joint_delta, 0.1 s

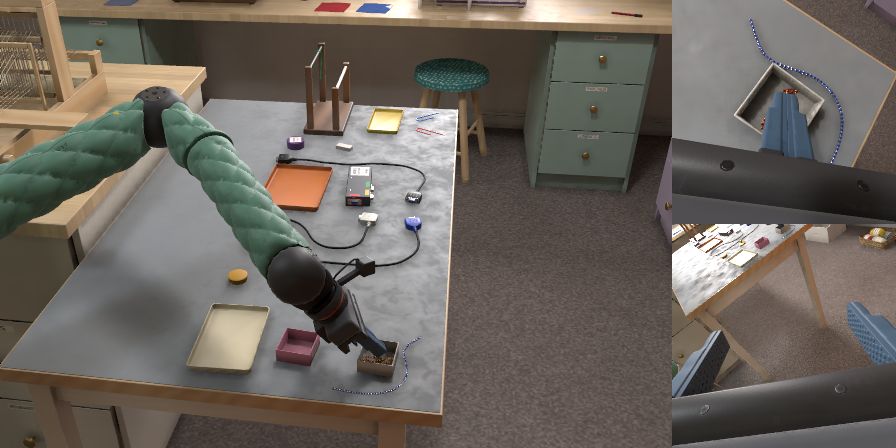R joints 43 25 -11 118 -76 87 -17, 651 -94 1019, -8 95 -30, 99 4 -14, 110. L joints 41 101 -49 113 57 -70 -100, 600 799 835, 34 50 -79, 83 -56 0, 0. Torso joints 463. Camera 1225 112 1653, -61 59 -53, 70 71 -2

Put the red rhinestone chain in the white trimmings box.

L499499498499499502501503
